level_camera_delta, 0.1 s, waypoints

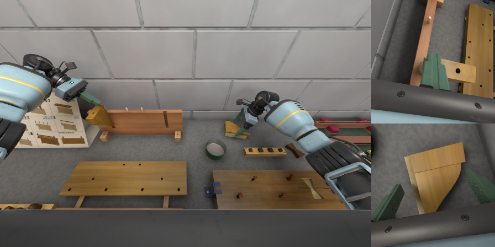R 290 524 468, -34 94 7, 20 0 98, 103. L -392 339 444, 71 70 -6, 0 -8 -100, 0. Base. Head 0 47. Camera 1399, 0 73 68, 100 0 0

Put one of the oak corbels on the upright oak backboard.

R500501500500500500500 L500501501502471501500 B500500500 E498501
